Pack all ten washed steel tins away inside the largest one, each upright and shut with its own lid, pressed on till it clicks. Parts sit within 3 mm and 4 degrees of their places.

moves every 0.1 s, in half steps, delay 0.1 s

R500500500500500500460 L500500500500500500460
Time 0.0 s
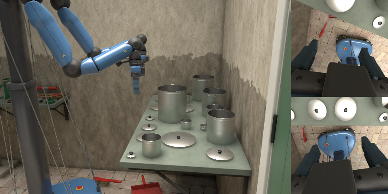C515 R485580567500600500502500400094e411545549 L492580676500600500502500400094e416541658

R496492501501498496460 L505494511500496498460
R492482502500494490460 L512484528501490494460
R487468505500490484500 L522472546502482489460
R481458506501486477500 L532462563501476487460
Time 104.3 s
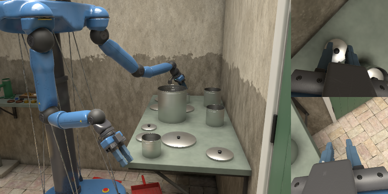C515 R477636482557574464447500415030e377602545 L575625739548585522542500409030e483573679

hold
hold
L498502500
hold
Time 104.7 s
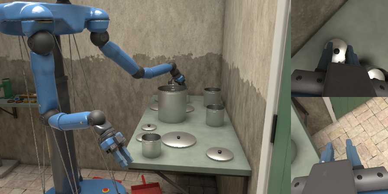C515 R477636482557574464447500415030e377605545 L575626739548585522542500409030e483576679

L500502500
L500514500
L498530500
L498540502
L498548502
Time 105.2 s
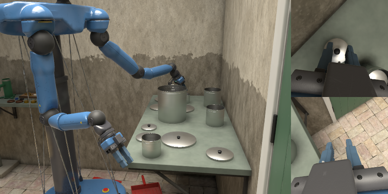C515 R477636482557574464447500415030e377605545 L575629740548585522542500409030e483575679

L498542500
L498530500
L500516500
hold
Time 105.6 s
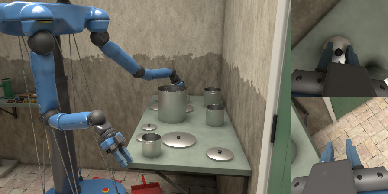C515 R477636482557574464447500415030e377605545 L575638740548585522542500409030e484574679

hold
L500500500500498500470
hold
hold
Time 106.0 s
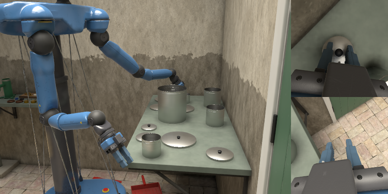C515 R477636482557574464447500415030e377605545 L575639740548585522542500409028e484574679

hold
hold
hold
L500478500
L500452498
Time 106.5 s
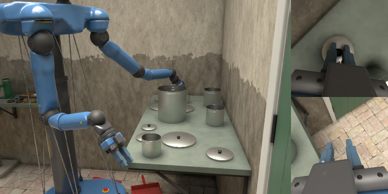C515 R477636482557574464447500415030e377605545 L575639740548585522542500409016e484574679

L499428494
L499416486
L497426470
L498448451
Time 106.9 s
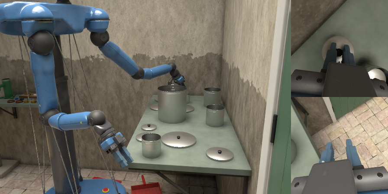C515 R477636482557574464447500415030e377605545 L575627739548585522543500409016e482577678

L496468427
L497480411500502500500
L496486407
L495490413500500500500
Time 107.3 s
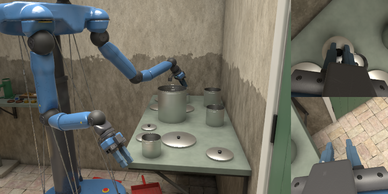C515 R477636482557574464447500416030e377605545 L574616724548585522542500409016e479584669

L497506437
L498520464
R500500500 L501514485
hold
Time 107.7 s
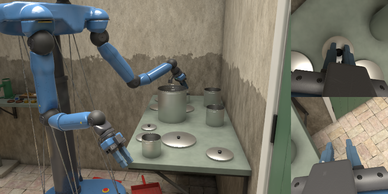C515 R477636482557574464447500415030e377605545 L573616710548585523542500409016e476588662

L500500500
hold
L498502500
L498512500
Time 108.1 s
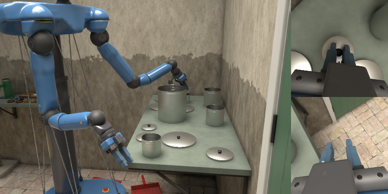C515 R477636482557574464447500415030e377605545 L573617709548585522542500409016e476589662

L498522502
L500520502
L500516500
L500514500
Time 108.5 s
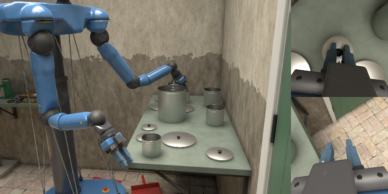C515 R477636482557574464447500415030e377605545 L573621710548585522542500409016e475589661

L500512500
L498514500
L498516500
L498522500
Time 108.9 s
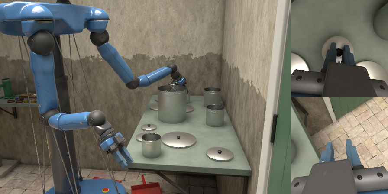C515 R477636481557574464447500415030e377605545 L573624710548585523542500409016e475590661

L498528498
L500528500
L500528500
hold
hold
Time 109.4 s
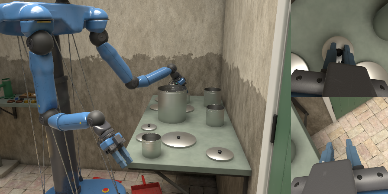C515 R477637481557574464447500415030e377604545 L573624710550584523542500409016e474590661

L498506500
L499482496
L508454480498504502500
L513432458500508500500
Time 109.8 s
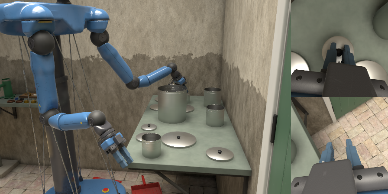C515 R477637482556574464447500415030e377605545 L573623709548585522542500409016e475590661

L518432431500512498500
L524440411500514498500
L528454402500516500500
L527464398500518500500
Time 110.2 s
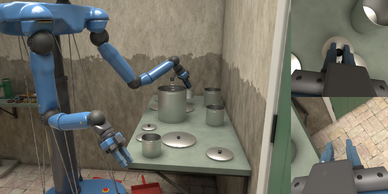C515 R477636481557574464447500416030e377605545 L577608692550585517533500406016e478589657

L524468394500520500500
L520468393500520500500
L515466392500520500500
L511468391500520500500
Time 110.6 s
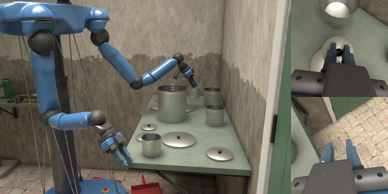C515 R477636482556574464447500415030e377605545 L582602672552585511521500402016e482588650

L509468392500520500500
L505470392498520500500
L501470391498522500500
L497470392500522498500
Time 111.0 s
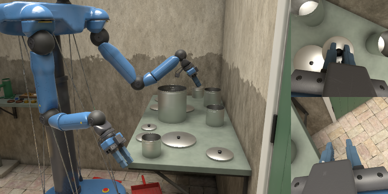C515 R477637482557574464447500415030e377605545 L584595645553585502504500400016e484586642

L493472391500522498500
L488474390500522500500
L482476391500522500500
L478478392500522500500
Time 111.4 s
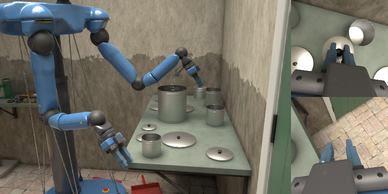C515 R477636482557574464447500416030e377605545 L582589621553585493487500401016e486585633

L473482393498522500500
L468484392498524500500
L462486394500524500500
L459488396500522500500
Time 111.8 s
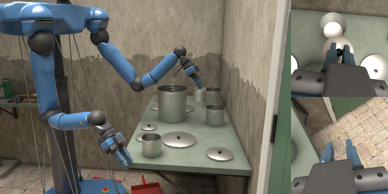C515 R477637482557574464447500415030e377605545 L576586600551585485472500404016e485585624

L455492397500522500500
L449494399500524500500
L444496404500524500500
L441498407500522500500
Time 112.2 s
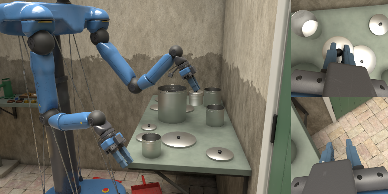C515 R477637482557574464447500415030e377605545 L565584574547585476454500411016e482585615

L435502408498522500500
L431504409498522500500
L430506413500522500500
L426506416500522500500
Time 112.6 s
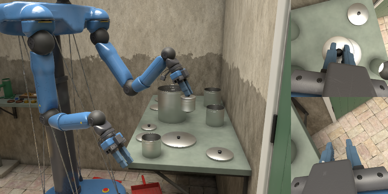C515 R477637482557574464447500415030e377605545 L550585554542585468439500420016e476586608

L423506419500520500500
L419508421500520500500
L418508424500520500500
L414508427498520500500
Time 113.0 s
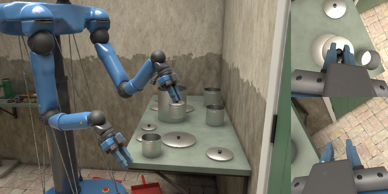C515 R477637482557574464447500415030e377605545 L533587536537585462428501431016e468588602

L413510429498520500500
L412516433500520500500
L413522439500518500500
L421526446500516500500
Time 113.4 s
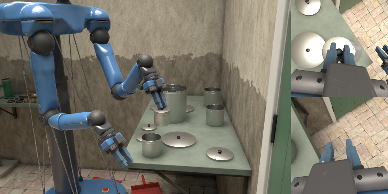C515 R477637482557574464447500415030e377605545 L514590521531585457418501442016e460589598

L445530463500512502500
L469530480498508502500
L486518493
L496504499
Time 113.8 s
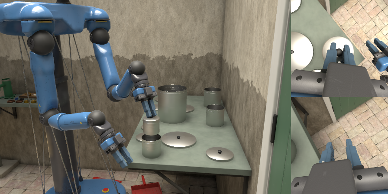C515 R477637481557574464447500415030e377605545 L503597513527585455414500449016e454591597

hold
hold
L500512500
L500530502502500498500
L500542502
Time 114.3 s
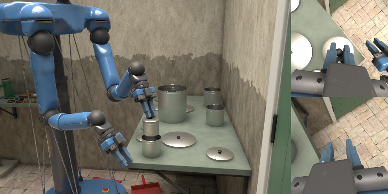C515 R477637481557574464447500415030e377605545 L503598513527585454414500449016e453592598

L500546500
L500554502
L500558502
L500554500
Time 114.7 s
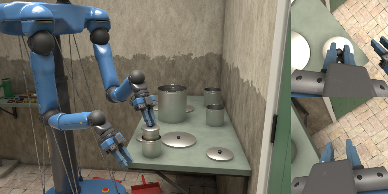C515 R477637482557574464447500415030e377605545 L503609513528585455414501449016e451594602

L498544500
L498534502
L498524502
L500518500
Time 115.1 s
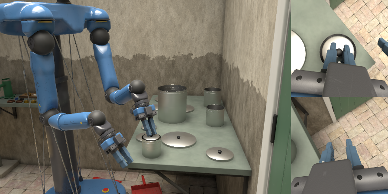C515 R477637482557574464447500415030e377605545 L503620513528585455414501449016e449596605

L500514500
L500508500
hold
hold
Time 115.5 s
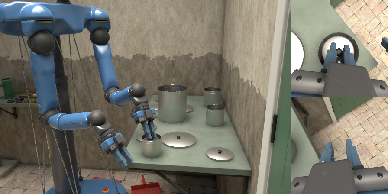C515 R477637482557574464447500415030e377605545 L503623513528585455414501449016e449597606

L498500500500500500511
hold
hold
hold
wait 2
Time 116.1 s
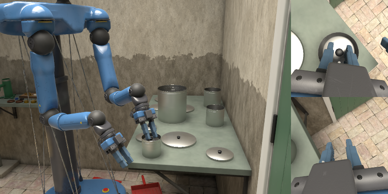C515 R477637482557574464447500415030e377605545 L503623513528585455414501449027e449597606

L500488502
L500466502
L500448510500502500503
L500442529500504502500
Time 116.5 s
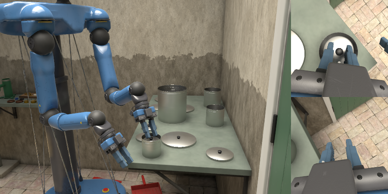C515 R477637482557574464447500415030e377605545 L503620514528585455414501449027e449596605

L498454556502508502500
L496480583505514503500
L497500599505516503500
L496510605505516503500
